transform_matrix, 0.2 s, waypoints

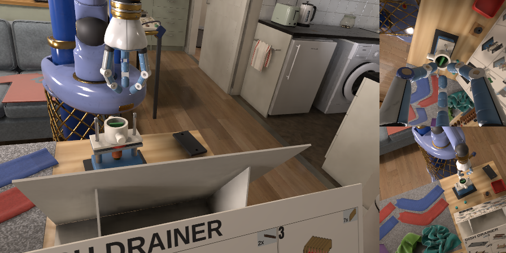R 481 -105 1039, -1 0 -100, 89 -45 -1, 22, tips 0 -20 147, 16 9 146, -15 9 146. Base. Camera 980 -381 1285, -61 61 -52, 65 75 12
matrix: 0.449 0.893 -0.009 0.481 0.893 -0.449 -0.003 -0.105 -0.007 -0.007 -1.000 1.039; gripper: 0.022; thumb: 0.000 -0.020 0.147; index: 0.016 0.009 0.146; middle: -0.015 0.009 0.146
base: 0.000 0.000 0.000

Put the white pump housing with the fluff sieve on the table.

matrix: 0.271 0.963 -0.002 0.480 0.963 -0.271 0.001 -0.125 0.000 -0.002 -1.000 1.007; gripper: 0.055; thumb: 0.000 -0.038 0.147; index: 0.033 0.019 0.146; middle: -0.033 0.019 0.146
